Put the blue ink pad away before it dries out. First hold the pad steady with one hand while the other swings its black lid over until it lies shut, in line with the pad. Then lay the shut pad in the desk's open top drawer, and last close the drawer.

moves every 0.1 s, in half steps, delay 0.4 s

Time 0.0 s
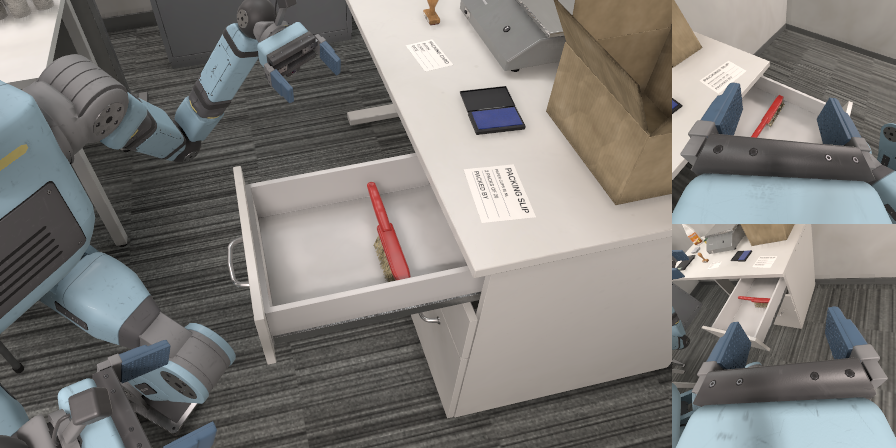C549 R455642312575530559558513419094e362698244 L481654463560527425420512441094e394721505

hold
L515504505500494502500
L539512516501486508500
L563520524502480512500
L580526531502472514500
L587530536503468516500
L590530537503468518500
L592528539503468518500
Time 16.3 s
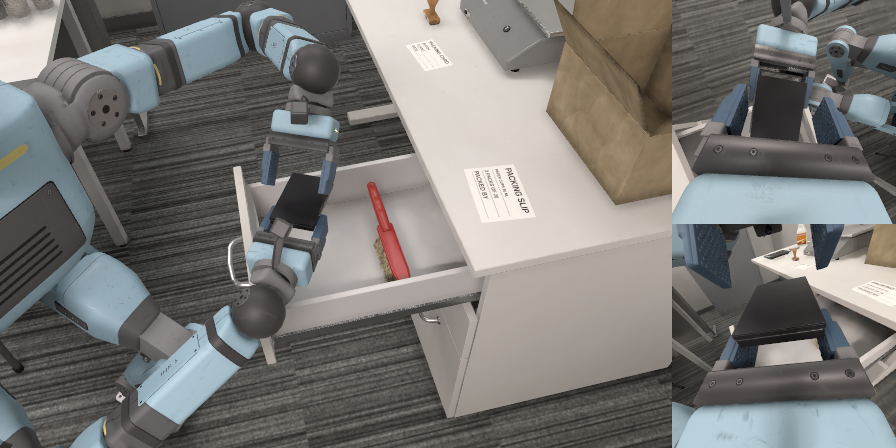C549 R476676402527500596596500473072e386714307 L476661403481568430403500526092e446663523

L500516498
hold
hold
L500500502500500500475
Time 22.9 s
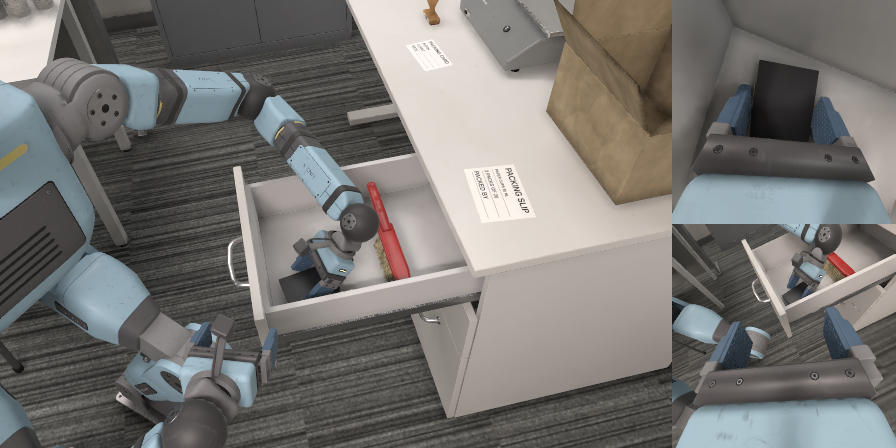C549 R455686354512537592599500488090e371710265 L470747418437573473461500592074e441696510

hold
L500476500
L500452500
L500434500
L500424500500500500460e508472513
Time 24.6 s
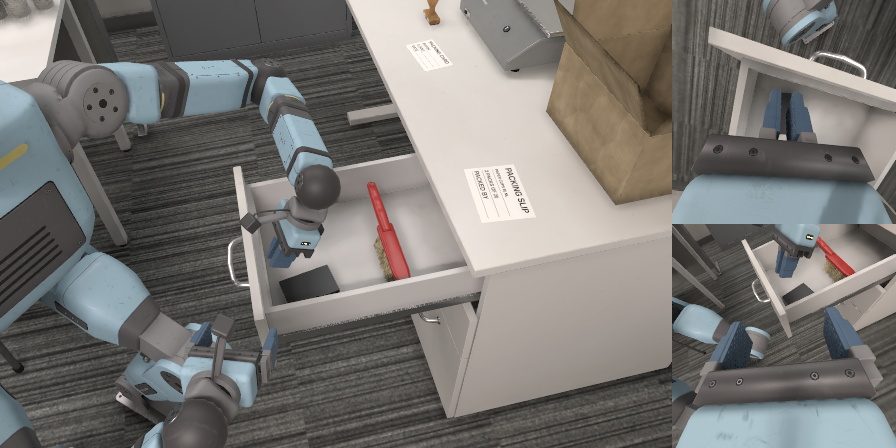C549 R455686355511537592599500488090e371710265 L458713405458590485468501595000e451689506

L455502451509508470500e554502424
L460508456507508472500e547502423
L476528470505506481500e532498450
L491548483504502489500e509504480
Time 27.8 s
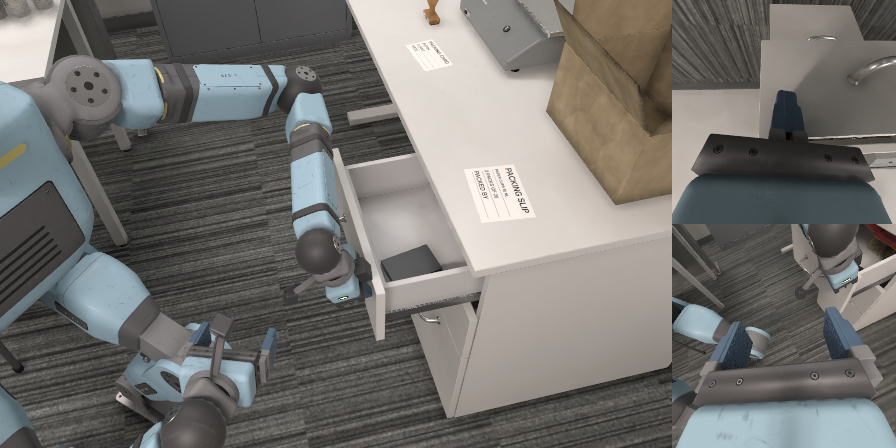C549 R455686354512537592599499488090e371710265 L506729400542590516491487599000e470679491

R504502499500500502500 L605520522507508481500
L591518521505506485500
L578516517504504487500
L559514514503504491500
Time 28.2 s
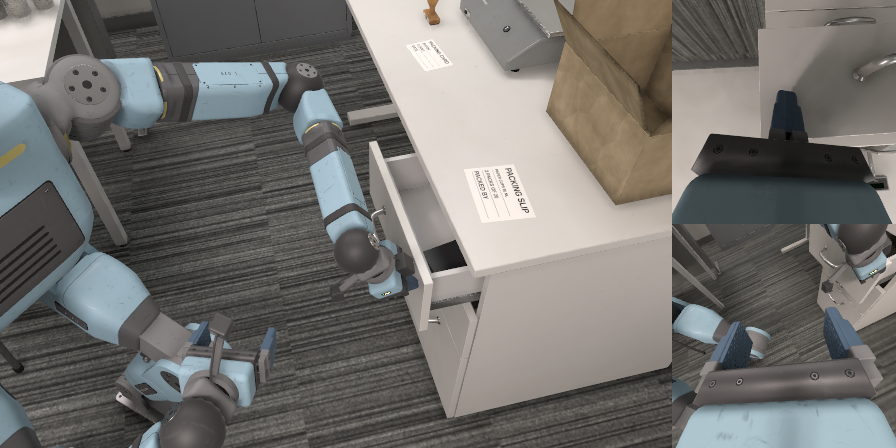C549 R455686354512537592599499488090e371710265 L528730405556581518493483598000e471677491

L546514510501504494500
L536514508
L532512507502502498500
L527512505
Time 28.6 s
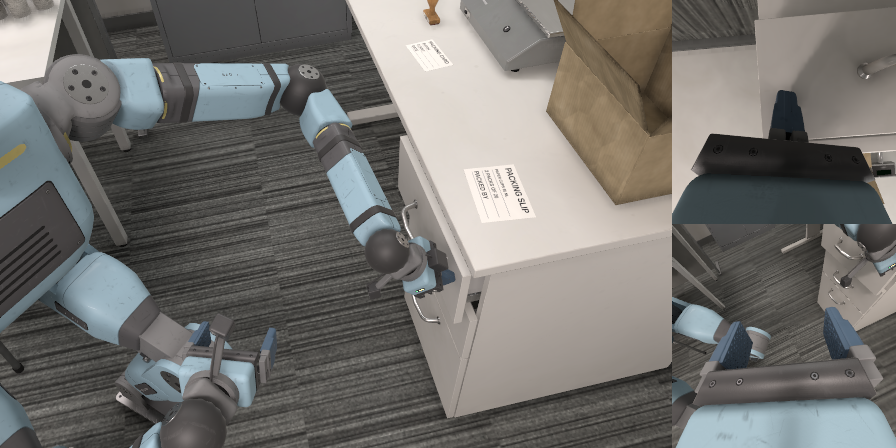C549 R455686354511537592599500488090e371710265 L544731409566573519494480598000e472677489

L525512506500502500500
L519512503
L511512502
hold
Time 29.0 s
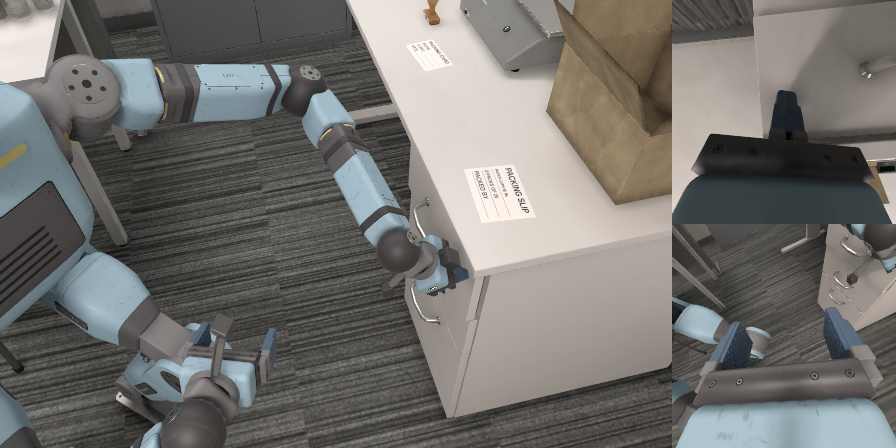C549 R455686354511537592599500488090e371710265 L548731410568571520494479598000e473677488

hold
L489512496
L466510492500502502540
L441492486500502500540
L428472484498500500540
L428466484498500500540
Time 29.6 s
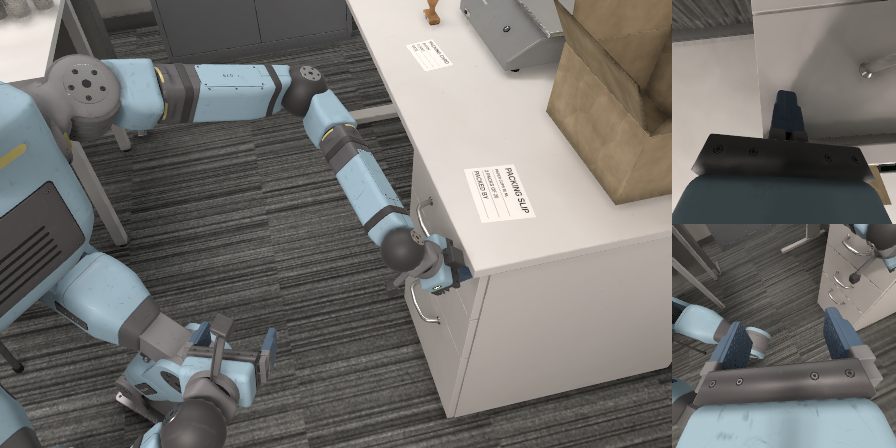C549 R455686354511537592599500488090e371710265 L549731411568571519494479598000e472677488

R500502500 L436464485500500500540
L451468488500500500533
L466478490
L481490495
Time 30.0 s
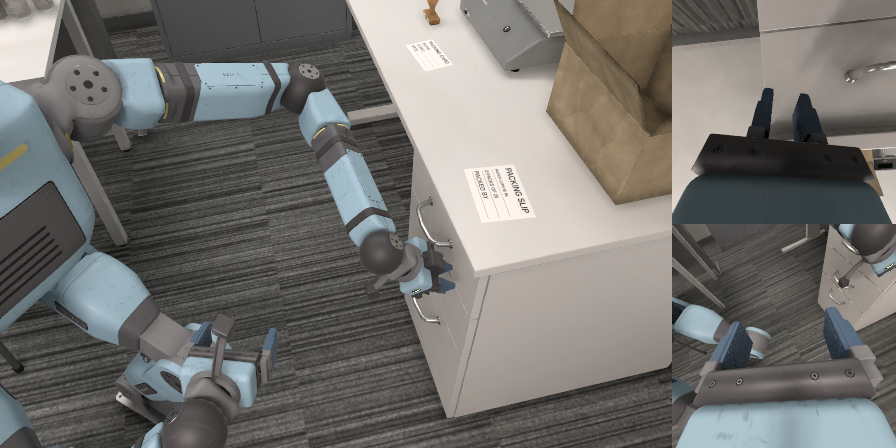C549 R455686354511537592599500488090e371710265 L536728407568571518495480598049e471676492

hold
L500500500
hold
hold
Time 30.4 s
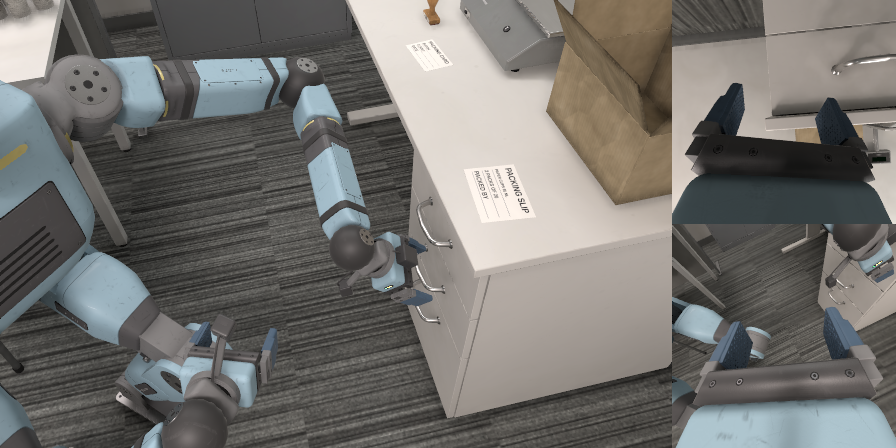C549 R455686354511537592599500488090e371710265 L527723405568571518495480598089e471675493

hold
hold
hold
hold
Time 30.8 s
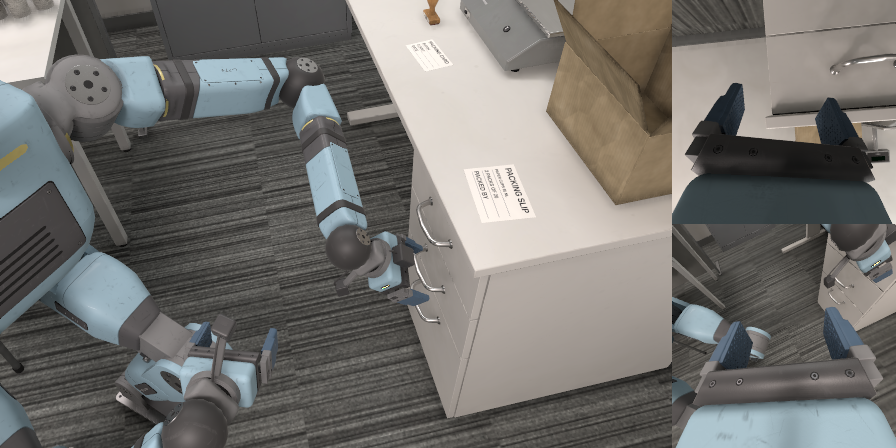C549 R455686354511537592599500488090e371710265 L526722405568571518495479598089e471675493

hold
hold
hold
hold
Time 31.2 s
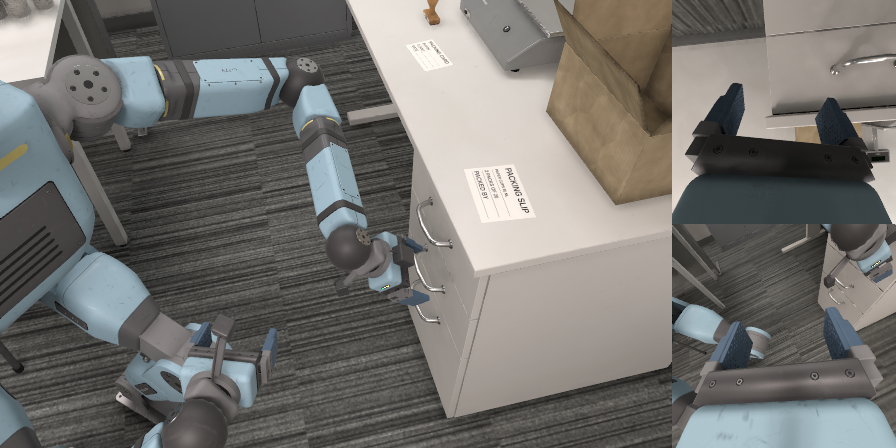C549 R455686354511537592599500488090e371710265 L526722405568571518495480598089e471675493

done
